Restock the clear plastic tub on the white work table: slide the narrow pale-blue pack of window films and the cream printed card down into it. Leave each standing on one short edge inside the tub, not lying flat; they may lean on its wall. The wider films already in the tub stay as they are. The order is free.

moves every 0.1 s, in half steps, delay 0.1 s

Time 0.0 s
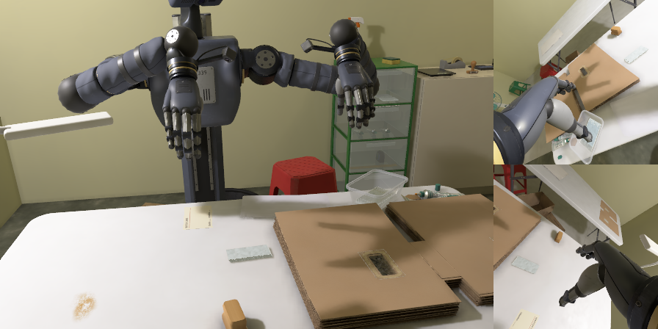C522 R471573464500600500511500401096t515488623i521606624m504606625r487607622l472604602e396553510 L562575516500600500489500599096t515512623i521394624m504394625r487393622l472396602e592572598

hold
Rt507504501i500503499m500501500
Rt537527501i501509496m500509499r500504499
Rt558557487i503525486m500522495r499513495l497504497
Rt551582467i505531479m500539482r497528485l494509493
Rt511588453i505530475m500536479r495531480l490516486
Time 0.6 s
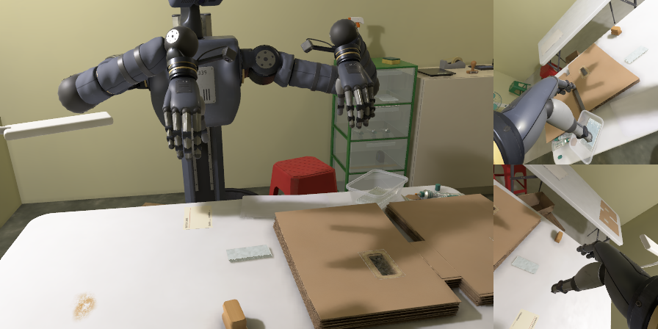C522 R472573464500600500511500401083t563524620i523621617m504622623r487615619l471605602e396553510 L562575516500600500489500599096t515512623i521394624m504394625r487393622l472396602e592572598

Rt486563463i503515485l491516485
Rm501509491r498512489l493513486
Rt487513492i500503496l497506493
Rt492505498
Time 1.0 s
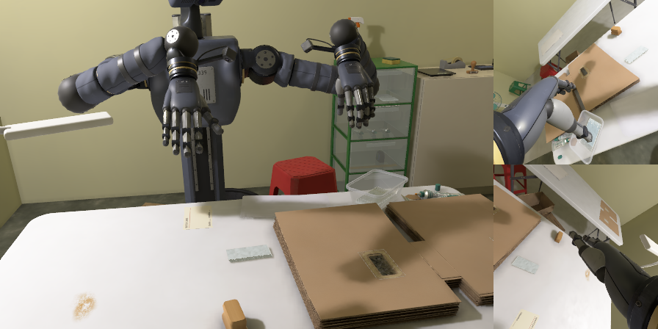C522 R472573464500600500511500401031t562600576i526640601m504652603r482644599l461620588e396553510 L562575516500600500489500599096t515512623i521394624m504394625r487393622l472396602e592572598

Rl499502497
Rt498501500 Li501500500r500511501l500502501
Rt500500499 Li502500500m501500500r500542494l502524507
Lm502500500r502564467l506554496
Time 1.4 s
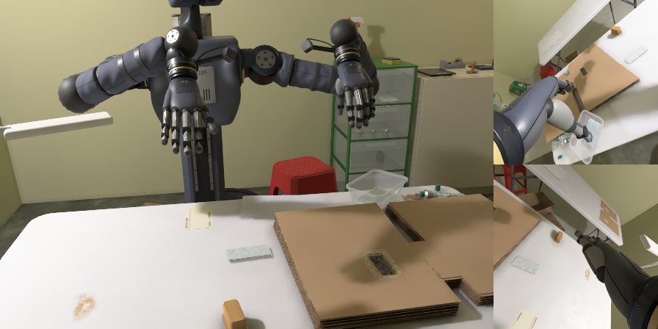C522 R472573464500600500511500401028t556604575i526640601m505653602r483645598l461621588e396553510 L562575516500600500489500599096t515512623i522395624m504394625r487400622l472397603e592572598

Rt499500500 Li502500500r503552448l507562468
Lr502525456l504539454
Ll502512462
Lr500500495l500500484
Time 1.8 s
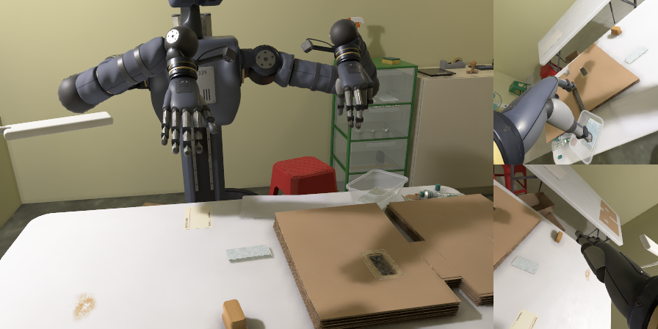C522 R472573464500600500511500401028t555604575i526640601m505653602r483645598l461621588e396553510 L562575516500600500489500599096t515512623i524395624m506394625r490461571l478462565e592572598

Lr500499495l501500495
R496516522503502503500
R493542555507506509500
R491558575511508512500e496522501 Ll500499499
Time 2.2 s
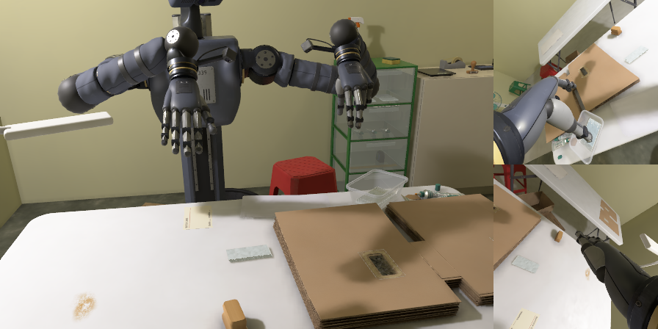C522 R471575468498600502510502401028t555604575i526640601m505653602r483645598l460621588e395556510 L562575516500600500489500599096t515512623i524395624m506394625r490460567l479462560e592572598

R491558580511506512500e489500500
R489560579511506512500e488478498
R489560579512508513500e491462501
R489560579512508513500e502462501
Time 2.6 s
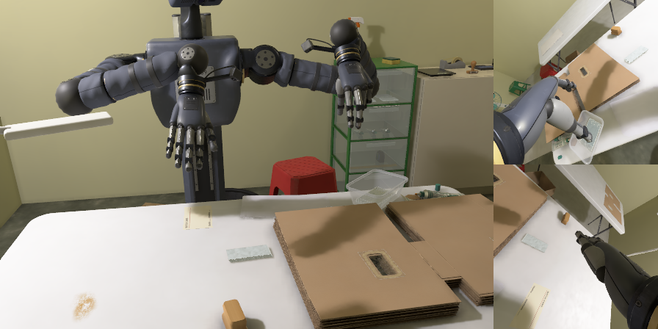C522 R468590488488599511503511401028t555604575i526640601m505653602r483645598l460621588e393552510 L561575516500600500489500599096t515512623i524395624m506394625r490460566l479461560e592572598

R489558579512508513500e510460501
R491560580512508513500e518456502
R489560579512508513500e525464502
R489560579512508513500e530494500
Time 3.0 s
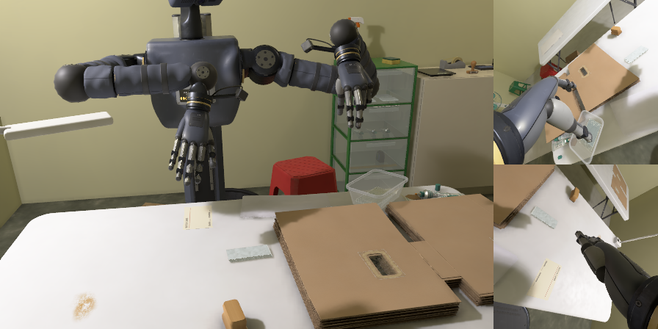C522 R466604506480596520495520402028t555604575i526640601m505653602r483645598l460621588e397544510 L562575516500600500489500599096t515512623i524395624m506394625r490460566l479461560e592572598

R489560579511508510500e530520498
R489560579511506510500e536516500
R489560579512506513500e542508502
R491560580512508513500e544524501
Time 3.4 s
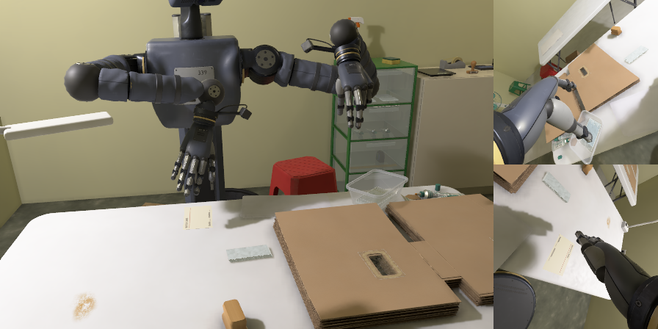C522 R463616522474592528489526404028t555604575i526641601m505653602r483645598l460621588e404547510 L561575516500600500489500599096t515512623i524395624m506394625r490460566l479461560e592572598

R492560578511508512500
R493544557507504509500
R495520526505502504500
hold
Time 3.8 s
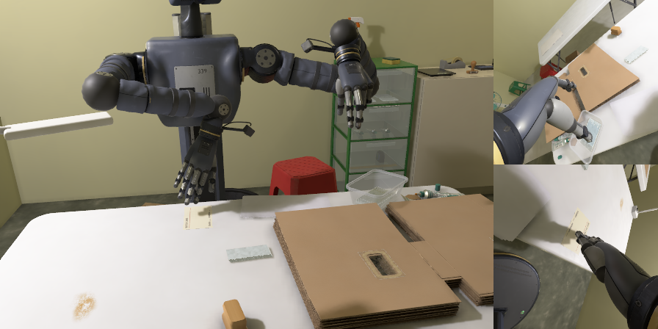C522 R461626536468588536482532407028t555604575i526641601m505653602r483645598l460621588e411554510 L562575516500600500489500599096t515512623i524395624m506394625r490460566l479461560e591571599

hold
R501500496 L499504497497498501500t500499500i500501500m500501500
R509508486 L493530485489494507500t500491501i500512501m500509500
R519516477l500502497 L483560471478490514500t500489501i500515501m500512500
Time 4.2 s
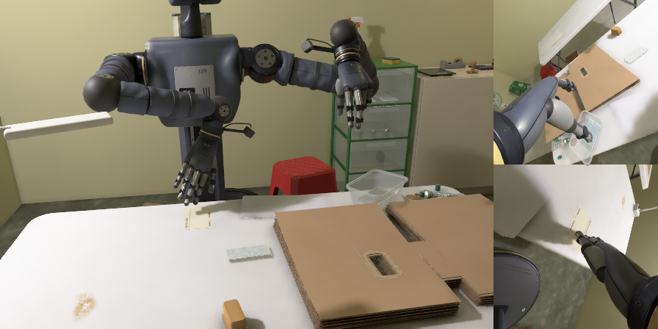C522 R462626536468588537482532407028t555604575i526641601m505653602r483645598l460621588e411554510 L561576515499600498488502599096t515512623i524396625m506394625r490460566l479461560e591574599

R524520473 L475572470474490519500t500485501i500513500m500512500
R522520474 L467570480474492520500t500488500i500511500m500512500
R512520483 L456564493472496520500t500488500i500512500m500512500
R504518495 L446558502472502520500t500487500i500513500m500512500
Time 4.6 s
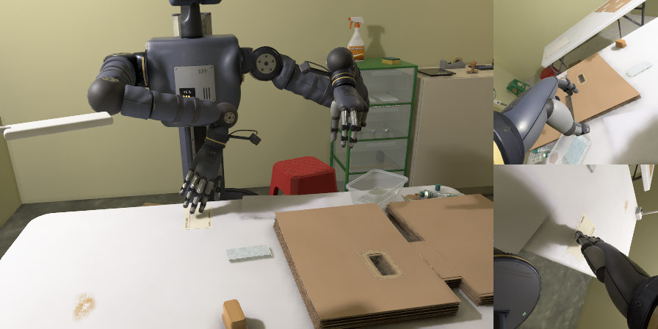C522 R466631530468587537482533407028t555604575i526641601m505653602r483645598l461621588e413557511 L554591509485597479480518596068t515495624i524414625m506410625r490460566l479461560e581597606

R499516502 L437554512473506518500t500487500i500512500m500512500
R499512504 L432552518471508515500t500489500i500512500m500512500
R498510518i502502497 L427548525472512513500t500491500i500511500m500512500
R494508536i503502497 L424546530472516513500t500491500i500505500m500511500
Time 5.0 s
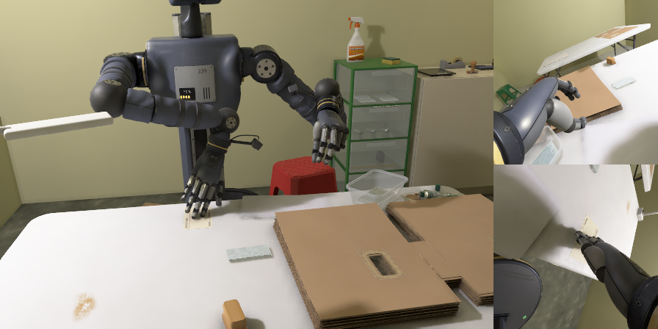C522 R467634531468588535482531407030t555604575i525643598m504654601r483645598l461621588e414558511 L538604513470586458482538591035t515480624i524431625m506427625r490460566l479461560e563615621

R490504560i503501498m500500501 L420542533471516511500t500492500i500504500m500505500
R488504576i504501498m500500501e510546508 L420538535471516509500t500497500m500504500
R490504571m500499502e504560508 L421536538472518507500i500501500m500501500
R493502550i503500498e503554510 L420536540473518505500t500495499i499504499m500505499r500500499l500500499
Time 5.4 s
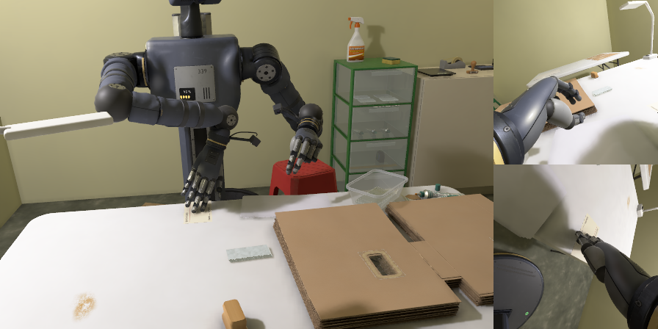C522 R465634543468588535482530406031t555604575i526644596m504655600r483645598l461621588e417565512 L522611519460574447489554583024t515473624i524435625m506434625r490460566l479461560e548618641

R496496528i503497502e502524505 L421536538471518503500t500498500i499500500m501501500l501500500
R498488512i503499498m500497503e502494501 L421534538470518502500t500499500i500499500
R499480502i503501496m500498502e499484497 L420536540470518500500m500498500l500500501
R496472494i501503494m500500499e493476495 L423536539472516501500i501499500
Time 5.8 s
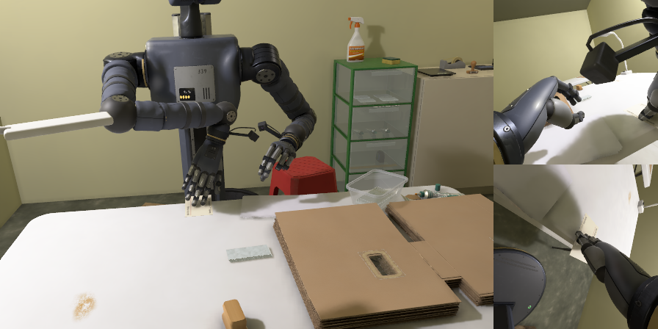C522 R464632548468588536482531407029t555604575i529642598m504652603r483645598l461621588e417566513 L504618528451561438498571571021t515471624i523435625m507435625r490460566l479461559e557606648

R476464472i498500500m500501499e472440488 L423536539470516500500
R457458449i498500502m500501499e449400482 L422536540469518498500
R445462438e433400487 L420536542470518496500
R442468435i499499502l499502497e424436494 L420534540470516496500e492538463
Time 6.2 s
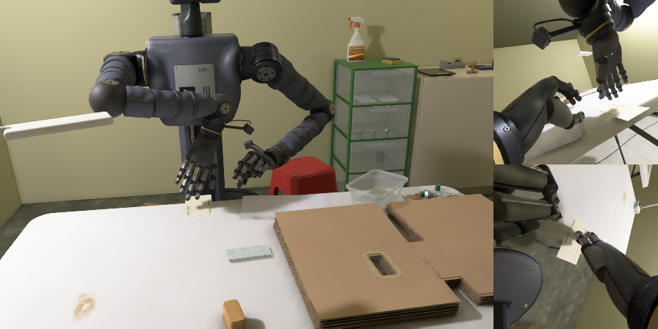C522 R456623539468588536482532407030t555604575i528644596m504653602r483645598l461621587e407549510 L484627538443545432508586550022t515472624i524434625m506434625r490460566l478461560e566605638

R441476433i499499501 L420534540469516498500e480546466
R441482433 L422538536470516496500
R442484431 L420536533470516496500
R444488436 L427536532472514494500
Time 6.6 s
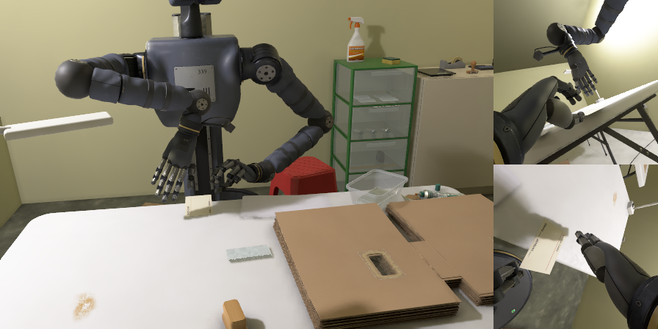C522 R445619526469587537482533407030t555604575i527643597m504653602r483645598l460621588e388543511 L469634545437532429515594530022t515472624i524434625m506434625r490460566l478461560e559615631

R465492460 L455522520482510496500
R488498487
R501500498
hold
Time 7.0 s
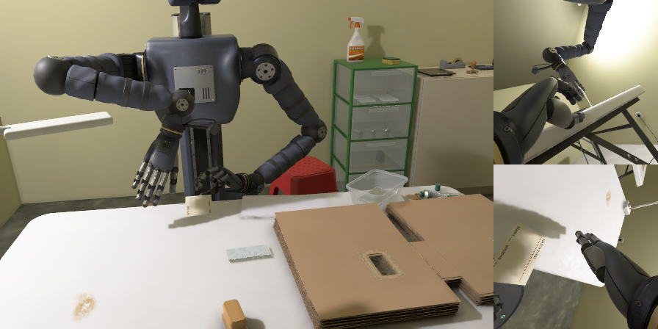C522 R439618519468587537482532407030t555604575i527643597m504653602r483645598l460621588e382542512 L461638549434526430518597519022t515472624i524434625m506434625r490460566l478461560e556618629

hold
hold
hold
L501500498
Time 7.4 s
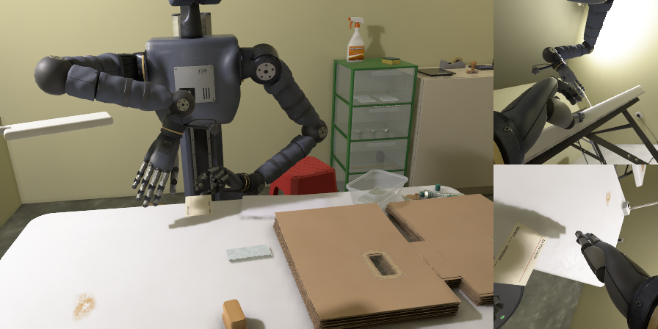C522 R439618519468588537482532407030t555604575i527643597m504653602r483645598l460621588e382542512 L461637549434526430518597519022t515472624i524434625m506434625r490460566l478461560e557618629

hold
hold
hold
L502498469500496500500
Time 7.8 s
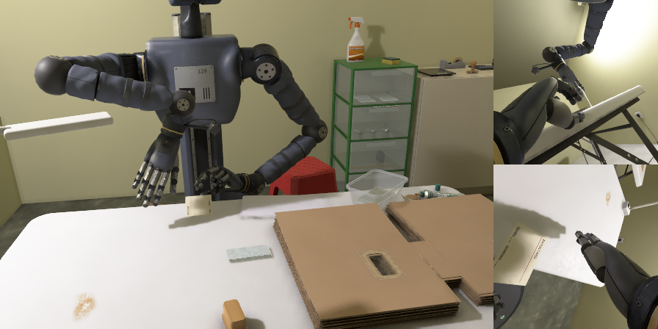C522 R439618519468588537482532407030t555604575i527643597m504653602r483645598l460621588e383542512 L461638548434526430518597519022t515472624i524434625m506434625r490460566l478461560e557618628

L508498441500494500500
R500500500 L506498447
L506500466
L503500484
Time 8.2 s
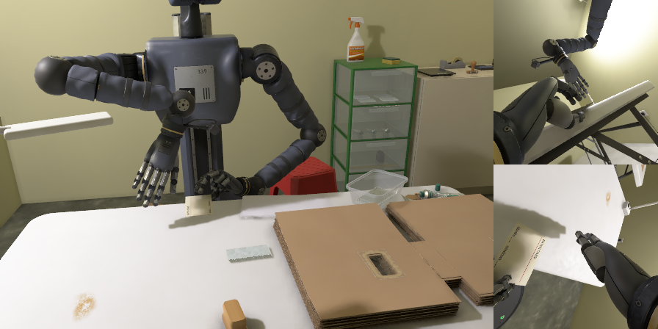C522 R439618519468587537482532407030t555604575i527643597m504653602r483645598l460621587e383542512 L462637538435526428518597519022t515472624i524434625m506434625r490460566l478461560e555621623

hold
hold
Lt500496500i500504500m500504500
Lt500495500i500505500
Lt500495500m500504500
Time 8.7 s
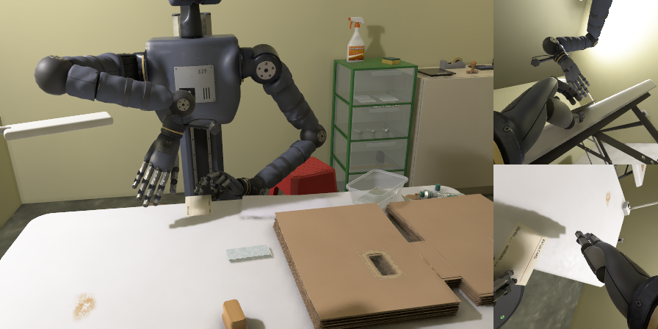C522 R439618519468588537482532407030t555604575i527643597m504653602r483645598l460621587e383542512 L462637537435526428518597519019t515470624i524436625m506436625r490460566l478461560e555621623

Lt500496500i500505500m500504500
Lt500496500i500505500m500504500
Lt500496500i500505500m500504500
Lt500496500i500505500m500505500
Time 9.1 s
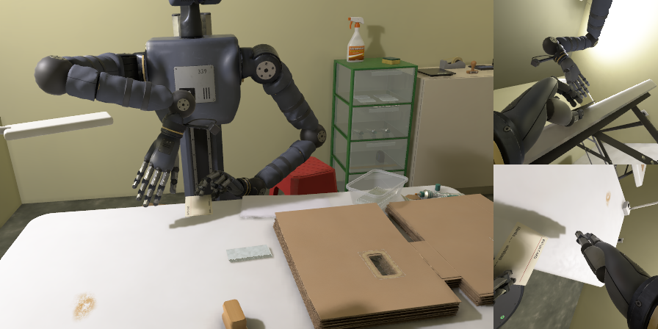C522 R439618519468588537482532407030t555604575i527643597m504653602r483645598l460622587e383542512 L462637537435526428518597519008t515465624i524442625m506441625r490460566l478461560e555621623

Lt500496500i500505500m500505500
Lt500496500i499505500m500505500
Lt500495500m500505500
Lt500498499i499502499m500500499
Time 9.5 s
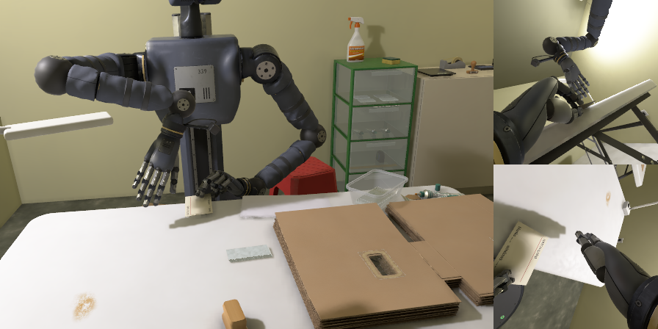C522 R439618519468588537482532407030t555604575i527643597m504653602r483645598l460622587e383542512 L462637537435526428518597519000t515461625i524447626m506447625r490460566l478461560e555621623

Lt500493497i499503498m500501498r500500499l501500498
Rl500502497 Lt501489495i499505497m500503497r500500497
Lt501489496i499505498m500505498l501500497
L500498500r500500497
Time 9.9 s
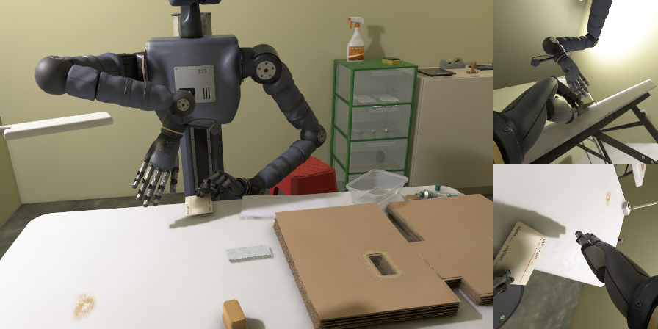C522 R439618519468588537482532407030t555604575i527643597m504653602r483645598l460622587e383542512 L462637537435526428518597519000t515459624i524448625m506447624r490460564l479461558e555621623

L500492500t501491497r500500497l501500497
L500484500
L499472496r500500497l500500498
L501460490r500499497l500500498
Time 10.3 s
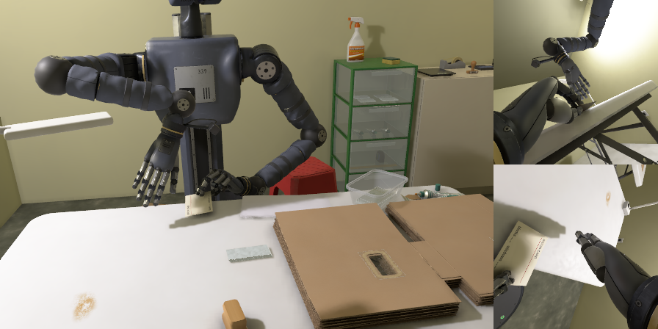C522 R439618519468588537482532407030t555604575i527643597m504653602r483645598l461622587e383542512 L462635537435526428518597519000t515459624i524448625m507447625r490460561l479461555e555620624

L504450476
L506450466r500499498l500499498
L502470475
L501490492
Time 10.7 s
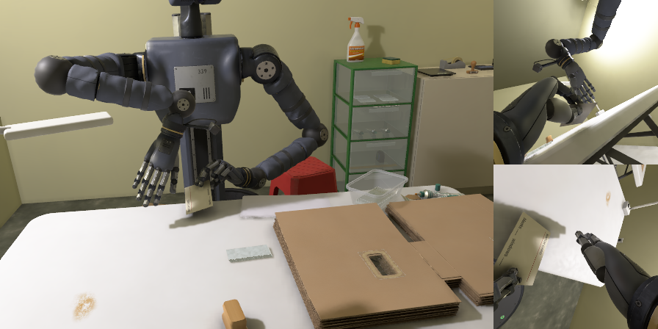C522 R439618519468587537482532407030t555604575i527643597m504653602r483645598l461622587e383542512 L463624532435526428518596519000t515459624i524448625m507447625r490459558l478460553e557620622

Lr500499499l500499499
hold
hold
Lr499499499l500499499
hold
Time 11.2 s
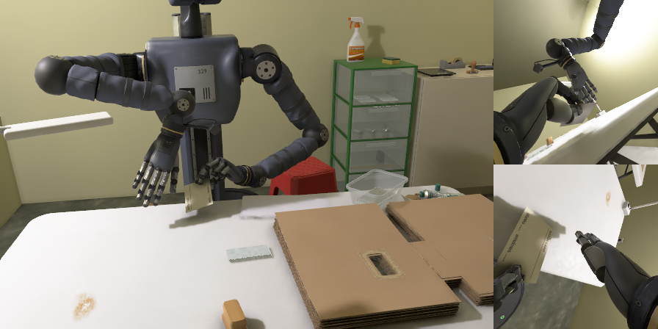C522 R439618519468588537482532407030t555604575i527643597m504653602r483645598l461622587e383542512 L463624532435526428518597519000t515459624i524448625m507447625r490458556l478458551e557620622

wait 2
R515502493496500499500 L539486492493498502500
R532504486494500498500 L580470484489498502500
R540504482494500500500 L596462481488496504500
R540504482492500499500 L593462482490494505500
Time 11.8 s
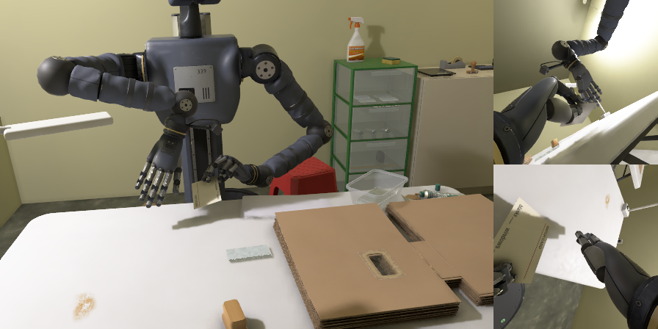C522 R443618517469589534482530406030t555604575i527643597m504653602r483645598l461622587e388543511 L474620529436521426516598514000t515459624i524448625m507447625r490458556l478458551e565613621

R536504483492500497500 L591460483492494506500
R536502483492500497500 L589458483492494504500
R538502482494500498500e537496498 L591460483494492504500e544446501
R538502482494500498500 L593460484497490508500e541444504
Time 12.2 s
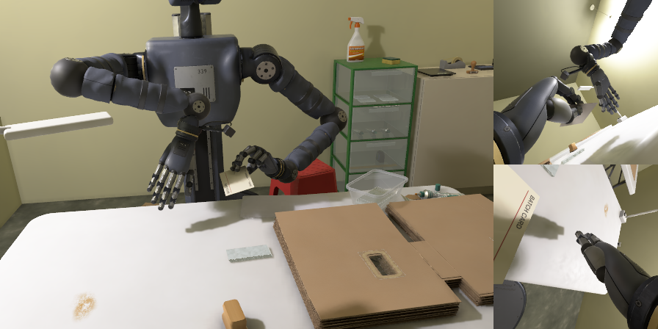C522 R452619512470591529482525405030t555604575i527643597m504653602r483645598l461622587e396543510 L495611525439515422513599509000t515459624i524448625m507447625r489458556l478458551e576601621

R538500484492500497500 L591460483499488508500
R536500483492500497500 L590460485504488508500
R536502483492500497500 L591460488507488509500
R538502484492502499500 L591460489509486510500
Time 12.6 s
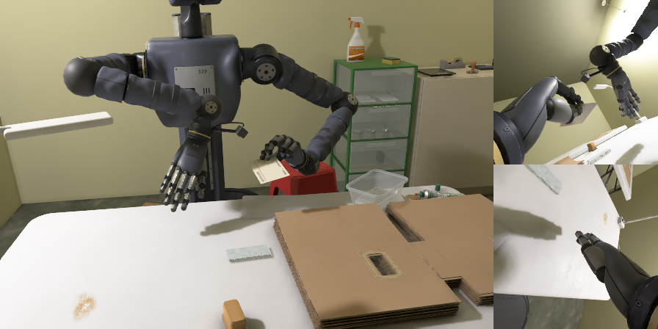C522 R460619508471593525483520404030t555604575i527643597m504653602r483645598l461622587e403544510 L515602522444513418506599511000t515459624i524448625m507447625r489458556l478458551e584587623

R533502484494502500500 L584464491511486510500
R531502485494500498500 L576468495513486511500e532402488
R526502488494500498500 L563474495512488513500e523418489
R520502490496500499500 L548480496511490510500e497478533
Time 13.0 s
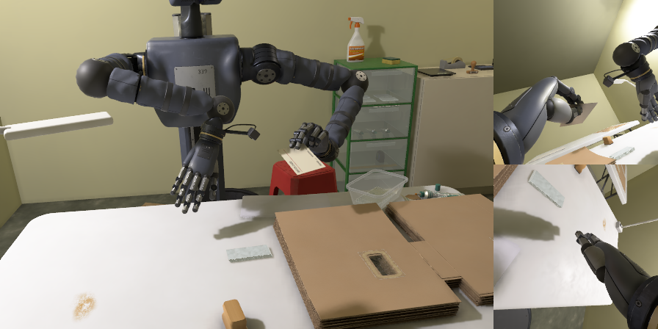C522 R468620505472594520482516403030t555604575i527643597m504653602r483645598l461622586e410545511 L533594520451516415497598520000t515459624i524448625m507447625r489458556l478458551e591567621

R516502491496500499500l500501499 L542484500512490508500e480516563
R517502493496500499500 L544484503512490508500e477518564
R517502493496500499500l499501498 L544484503512490508500e475518559
R524506487494500498500l499502497 L552480502519488513500e466522566
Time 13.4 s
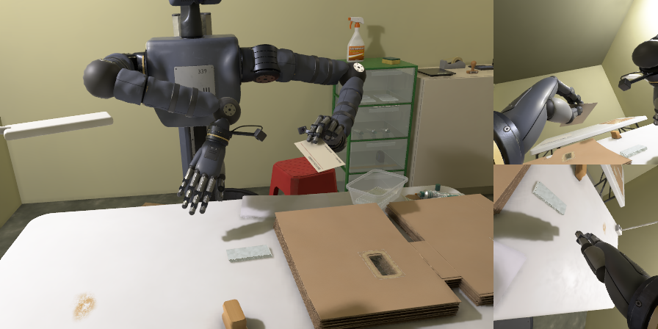C522 R472621503473594518482514403030t555604575i527643597m504653602r483645598l461623586e413545511 L543590519455521413489595528000t515459624i524448625m507447625r489458556l478458551e586570634

R533508484494500498500e527520503 L563478503523486519500e460526573
R537510485494500498500l500502498e525536502 L563480507527486520500e458524566
R535512485492500497500e524542504 L556484509527486520500e460520558
R534514482492500497500l500501498e523542506 L549488511527486520500e468510542
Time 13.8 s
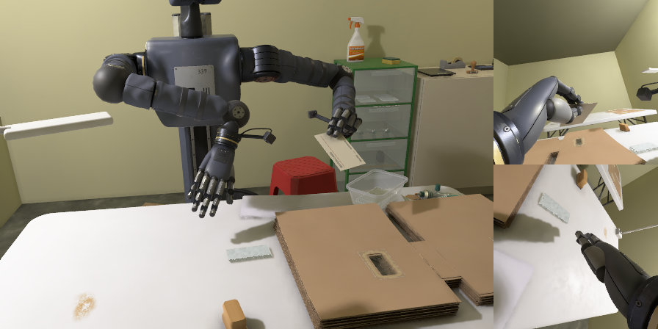C522 R479622499474595514482510402030t555604575i527643597m504653602r483645598l460623585e419552512 L557586520460531414473586544000t515459624i524448625m507447625r489458556l478458551e578575648

R533516484494500498500l500501498e525544507 L545490510529486521500e477498534
R533518484494500498500l500499500e526542509 L543492511529486521500e481494529
R535518485492500497500l500499501e526542511 L540494514526488522500e481500525
R532520486492500497500e525542513 L537498515526488522500
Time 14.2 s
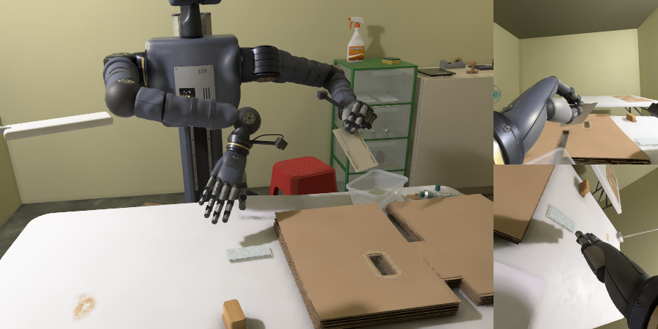C522 R487626495475596510482505402030t555604575i527643597m504653602r483645598l460623584e425561514 L567585523463543418455569557000t515459624i524448625m507447625r489458556l478458551e573574655

R530524487494500498500e523542514 L533500514526488522500
R529524485494500498500e526542518 L531502515526488522500e480532508
R528522487494500498500e524538517 L530504517526488522500e477548500
R517514493 L528504516526490522500e481550493
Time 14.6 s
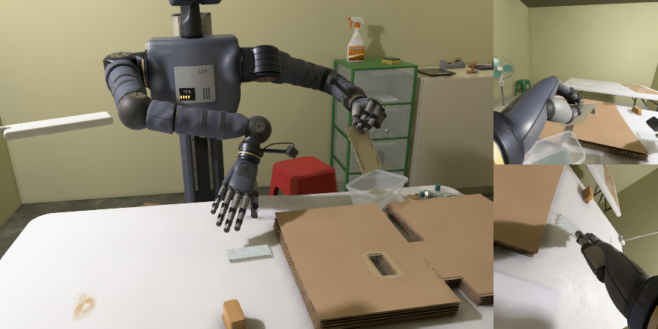C522 R493631492476597506482501402030t555604575i527643597m504653602r483645598l460623585e430570518 L574585526462553424440548564000t515459624i524448625m507447625r489458556l478458551e569581657

L526506518528490523500e489542488
R500500500498500499500 L521510518528490523500e493536483
L521512518526490522500e497532480
R500500500 L521512520526488524500e499530478
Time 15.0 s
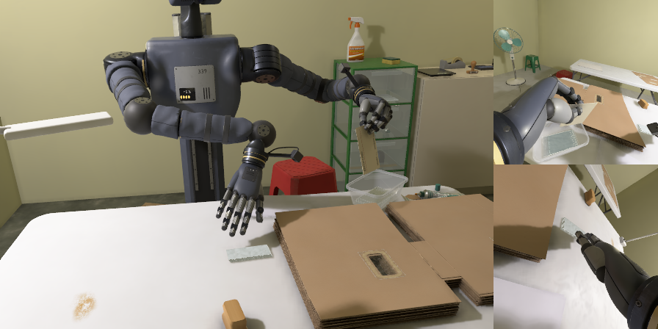C522 R495632491476597504482500402030t555604575i527643597m504653602r483645598l460623585e431571518 L580588531456561434427520566000t515459624i524448625m507447625r489458556l478458551e567590654

L519512519524490521500e506514483
L511508512516494514500
hold
hold
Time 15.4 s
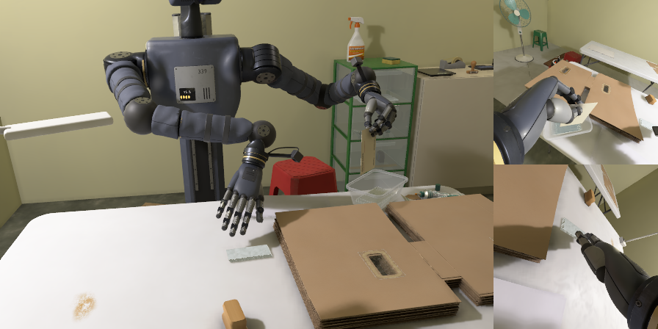C522 R495633491476597504482500402030t555604575i527643597m504653602r483645598l460623585e431571518 L582589534453563439423503563000t515459624i524448625m507447625r489458556l478458551e568591651

hold
L500516500502500501500
L499534502501498503500
L499540504
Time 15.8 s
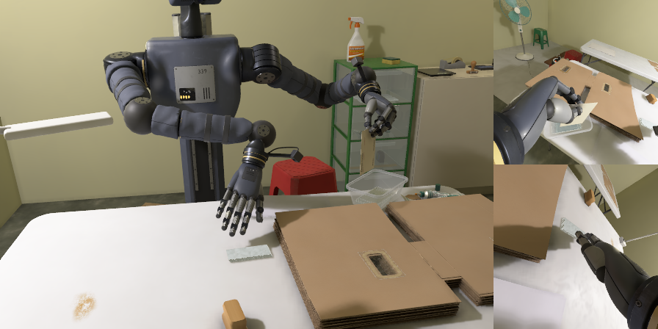C522 R495632491476597504482500402030t555604575i527643597m504653602r483645598l460623585e431571518 L582592534453564439422502563000t515459624i524448625m507447625r489458556l478458551e567592652

L496542505
L496540505
L497538503
L497534501
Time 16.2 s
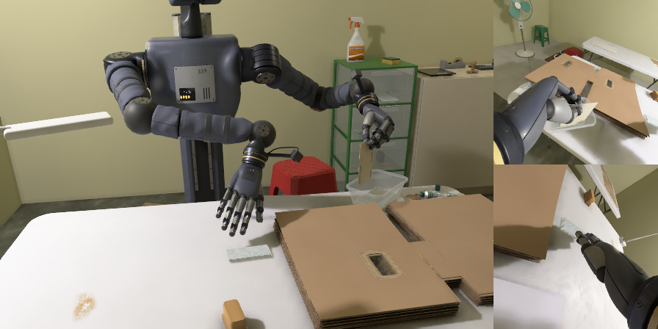C522 R495632491476597504482500402030t555604575i527643597m504653602r483645598l460623585e431571518 L582602535453563439422502562000t515459624i524448625m507447625r489458556l478458551e563595654

L497528501
L497522503499500497500t502491497i499504498m499505497r500499500
L494518506494500494500
L488514511489500488500
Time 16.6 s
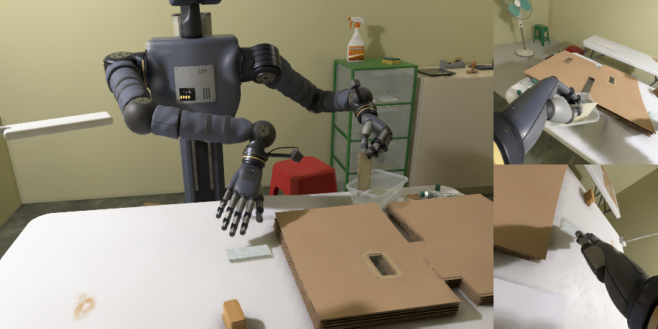C522 R495632491476597504482500402030t555604575i527643597m504653602r483645598l460623585e431571518 L581607535453563438422504563000t515459624i524448625m506447624r490457556l478458551e559597655

L485512514486500485500
L484510516486500485500
L486508514488500487500
L491504507492500493500
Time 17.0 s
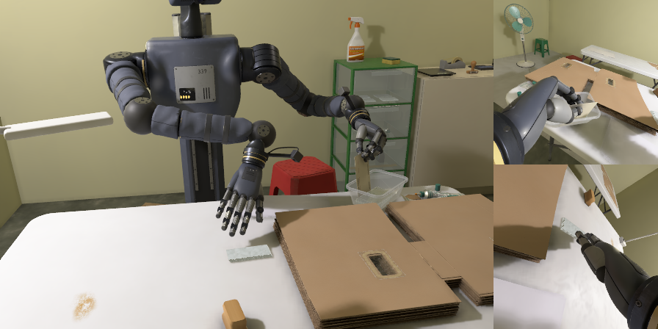C522 R495632491476597504482500402030t555604575i527643597m504653602r483645598l460623585e431571518 L578610538461561431423520561000t515459624i524448625m506447624r490457556l478458551e550601660

L497502503497500497500
hold
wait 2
Lt501494498i499503499m500503498
Lt500498500i500501500m500501500
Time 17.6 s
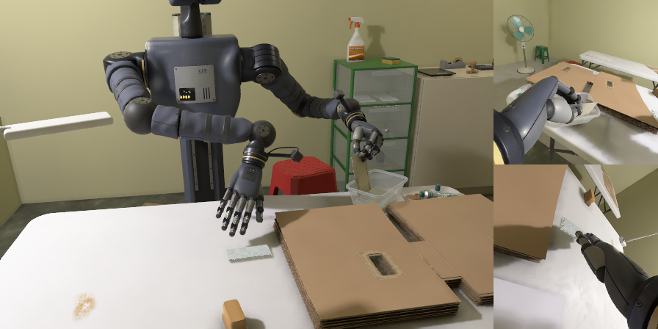C522 R495632491476597504482500402030t555604575i527643597m504653602r483645598l460623585e431571518 L578610539462561430424522561000t515460624i524447625m506446625r490457556l478458551e549601660

Lt500501500i500499500m500499500
Lt500502500i500498500m500498500
Lt500504500i500496500m500497500
Lt500505500i500494500m500495500
Lt500509500i500490500m500491500r500500503l500500503
Lt500508500m500492500r500502506l501502505
